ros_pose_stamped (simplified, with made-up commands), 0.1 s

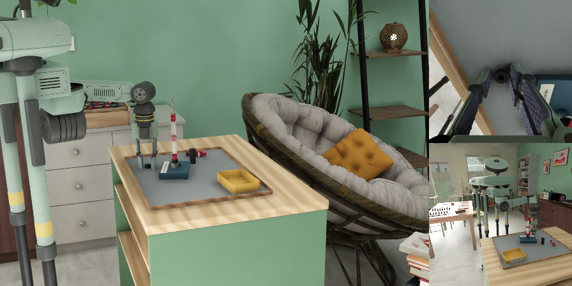R 546 123 25, 0 0 -100, 83 -56 0, 30. Base. Camera -270 -1560 615, 52 81 -27, 83 -55 -2
pose: {position: {x: 0.5458, y: 0.1230, z: 0.0246}, orientation: {x: -0.883, y: -0.469, z: 0.000, w: 0.001}}
gripper: {position: 0.0299}
base: {forward: 0.0000, left: 0.0000, turn_left: 0.000}

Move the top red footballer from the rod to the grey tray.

pose: {position: {x: 0.5458, y: 0.1230, z: 0.0256}, orientation: {x: -0.883, y: -0.470, z: 0.000, w: 0.000}}
base: {forward: -0.0001, left: 0.0002, turn_left: 0.000}
